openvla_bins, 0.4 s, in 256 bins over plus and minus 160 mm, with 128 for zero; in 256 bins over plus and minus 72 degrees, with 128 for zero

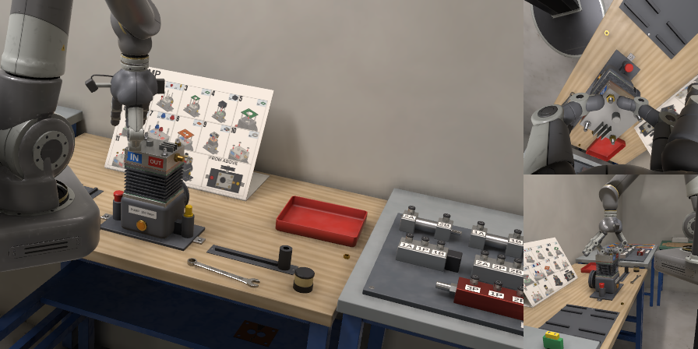R -286 -66 1634, -9 92 39, -24 -40 88, 19, tips 0 -22 158, 30 124 157, 0 20 160, -30 124 157. Base. Camera 1596, 9 -92 -39

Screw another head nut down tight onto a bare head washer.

128 130 129 131 95 114 29 128 128 128 128 128 128 128 128 128 128 128 128 128 128 128
